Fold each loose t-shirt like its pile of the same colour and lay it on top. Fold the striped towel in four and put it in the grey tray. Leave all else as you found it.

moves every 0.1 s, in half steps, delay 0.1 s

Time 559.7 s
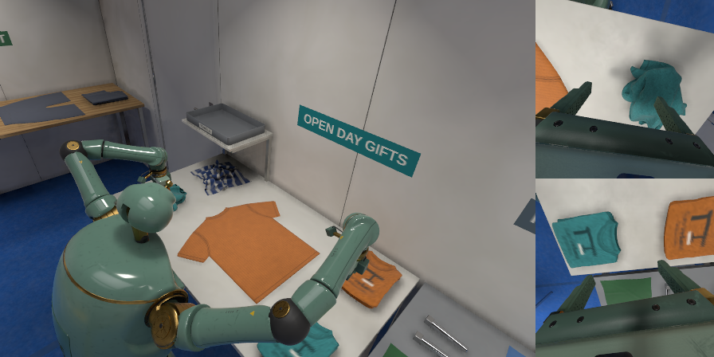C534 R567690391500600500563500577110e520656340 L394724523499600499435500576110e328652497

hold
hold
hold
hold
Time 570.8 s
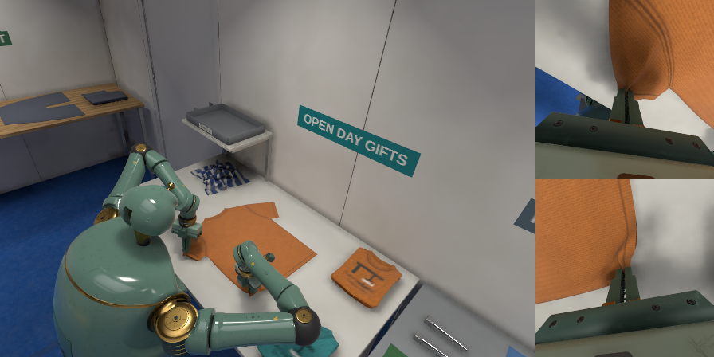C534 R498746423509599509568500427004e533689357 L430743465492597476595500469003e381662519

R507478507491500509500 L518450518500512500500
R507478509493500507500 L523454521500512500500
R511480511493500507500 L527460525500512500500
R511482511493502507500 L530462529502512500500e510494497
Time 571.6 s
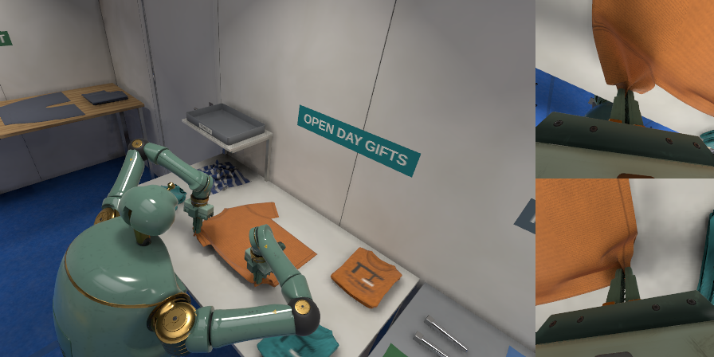C534 R503738428496600497568501427004e532684361 L441726475489597478589499454003e382656516

R514490514493500507500 L537482536502510500500
R514492514493500507500 L539486536502510500500e529512503
R516494514493500507500 L539488538502510498500e529522507
R516496514493500507500 L539492540500510498500e531520504
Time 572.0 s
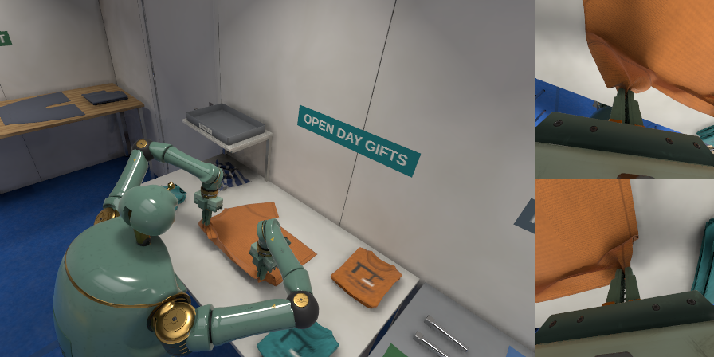C534 R506736431491599492568500427004e531682365 L450722483488597479585499448003e387657516

R516498514495500507500 L539496538500510498500e532514500
R516500514495500507500 L541500537502510498500e534512498
R516502514493500507500 L541502537502510498500e538520499
R516502516493500505500 L541504537502510498500e536526502
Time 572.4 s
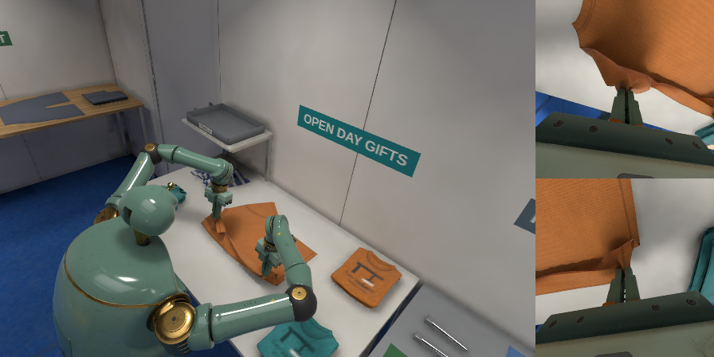C534 R510736434485598487568501427004e531682369 L458721492487597480581498442003e394660516

R514502514495500505500e496496513 L537508536502510500500e535540506
R512502513495500505500 L534508532502510500500e536584516
R511506511495500507500 L523508525502506498500e526588517
R512506513493500507500 L510508517e509550509
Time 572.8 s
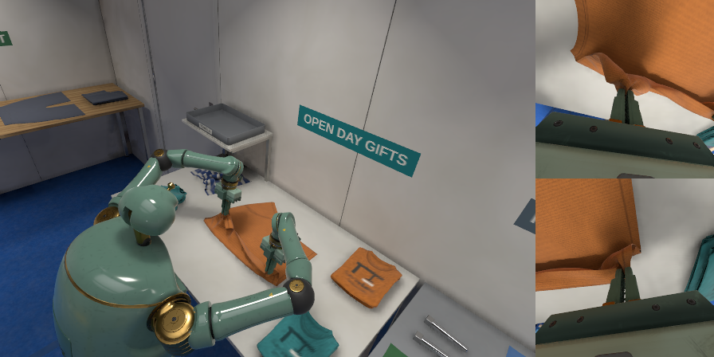C534 R513736437481597482568500427004e529681374 L467722499486597481576499435003e402671518

R507504507 Le500518504
L498498498
hold
hold
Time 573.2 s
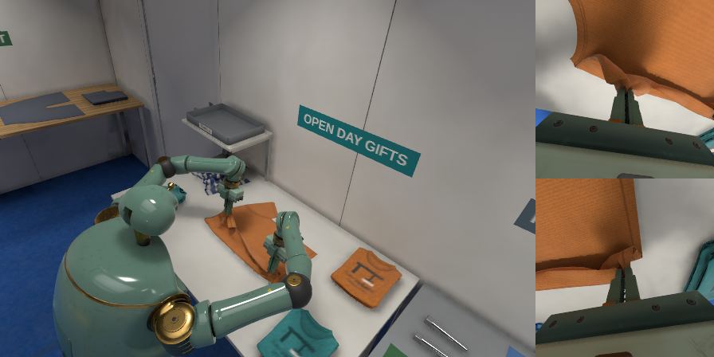C534 R515737439478595479568500427004e529682378 L468724501487597482576498435003e404677519

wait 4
L498498498
hold
hold
hold
R498500496 L493494491
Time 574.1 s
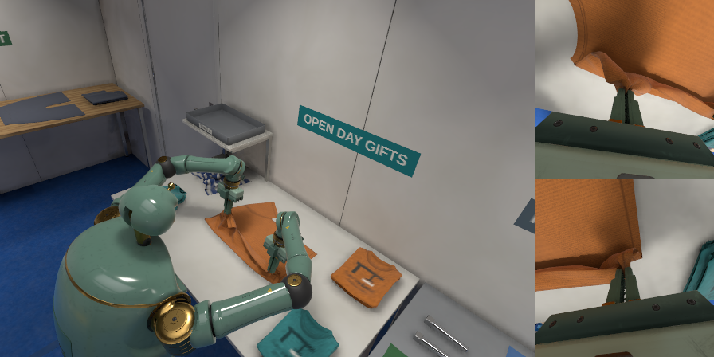C534 R515737439478595479568500427004e529682378 L468723501487597482576498435003e403677519

R493500493502500498500 L484490484502500500500e488480499
R488498487505500495500 L475486477504498500500e478472501
R484498484507500493500 L470486471504498500500e476474501
R482500482505500493500 L466490468504500500500e476482503
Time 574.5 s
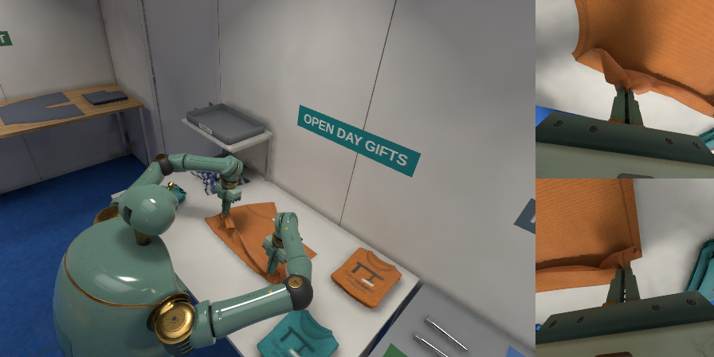C534 R514737438480596481568500427004e529681376 L465722498487598483576499435003e401674519

R482500484505500493500 L464490468504500500500e474484503
R482500484507500493500 L464494466504498501500e478488503
R482500484507500493500 L464494466504498501500e478490503
R484502482505500495500 L464500466506500497500e476498505
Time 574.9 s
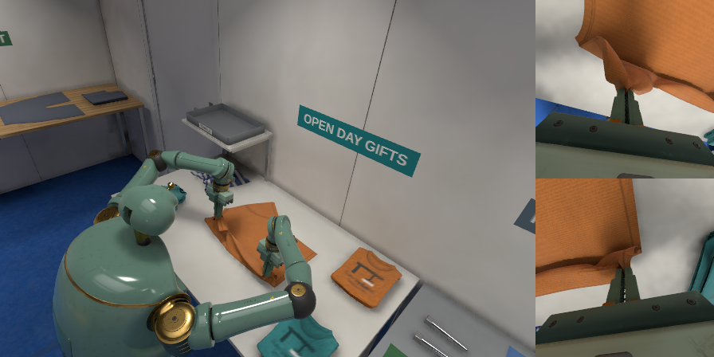C534 R510738435485598486568500427004e530682370 L458720491488598487577501436003e395670520

R484502484505500495500 L466504468505500495500e474498505
R482504484505500495500 L466510468503500496500e478490501
R482508484505500493500 L466516468503500496500e478484499
R484512486 L468520470503500496500e482496500
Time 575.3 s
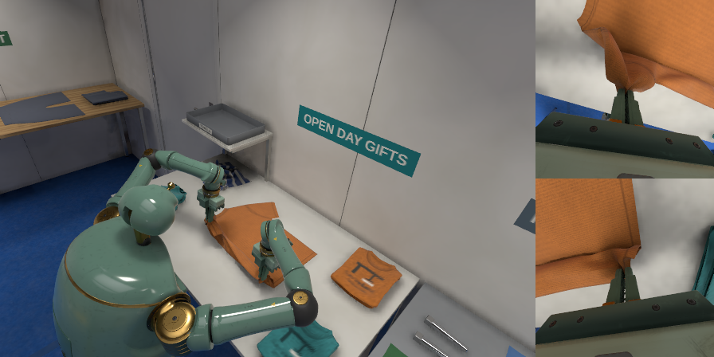C534 R506738431489599490568501427004e531683366 L450721484490599490577501436003e390669520

R486512488503500496500 L473522473503500496500
R489508489503500496500 L477520479504502498500
R493506491 L484516484
R495504495 L491508493502500498500
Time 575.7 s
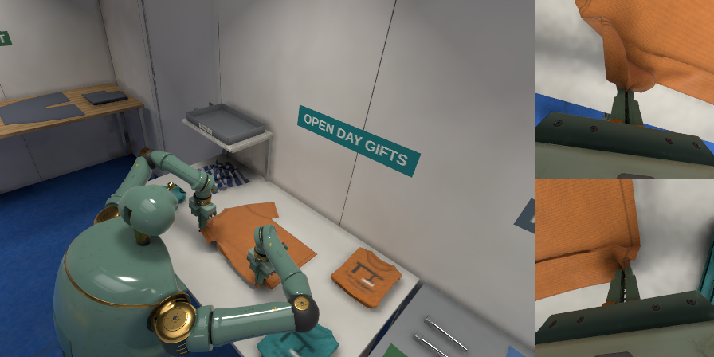C534 R504741428493599493568500427004e532685363 L444726479493600493577501436003e387669521

hold
L498498498500500500500
hold
R500498500
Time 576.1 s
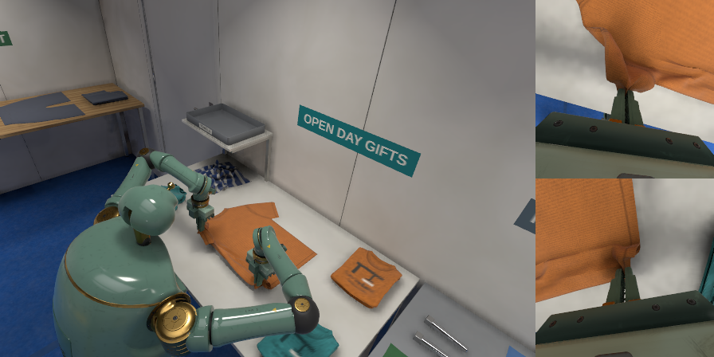C534 R503742428493599493569500427004e532686363 L443727478494600494577501436003e386669521

hold
R500498500502500498500
hold
hold
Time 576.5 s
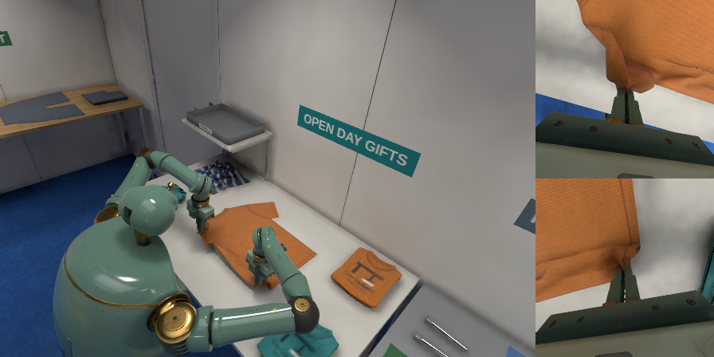C534 R503742428493600494569500427004e532685363 L443727478494600494577501436003e386669521

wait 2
R498500498
R496500497 L498502498
R493502493502500498500 L493506495500498500500
R491506489503500496500 L489510491
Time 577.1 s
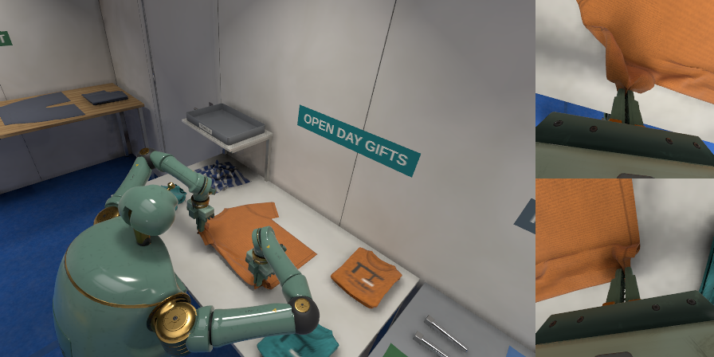C534 R503742428494600494568500427004e532686363 L443727477494600494577501436003e386669521

R488508485505500493500 L486512488500498500500
R488508483507500493500 L484514488500498502500
R488508483507500493500 L484516488500498502500
R490506485503500496500 L489512489500498500500e498494498
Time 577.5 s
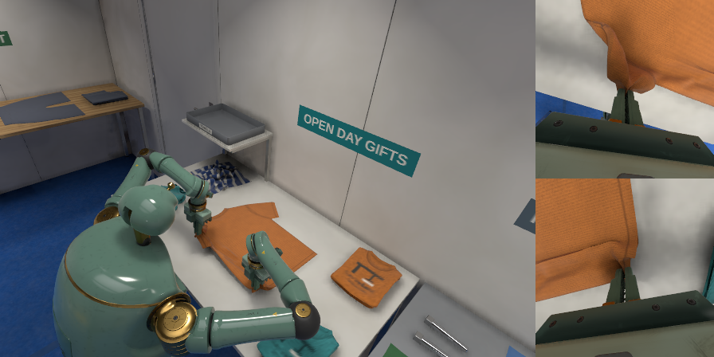C534 R500744425498600499569500427004e532687360 L440730475493600494578502438003e386670521

R493504491501500496500 L493508493e498488496
R495502495502500498500 L495502495
hold
hold
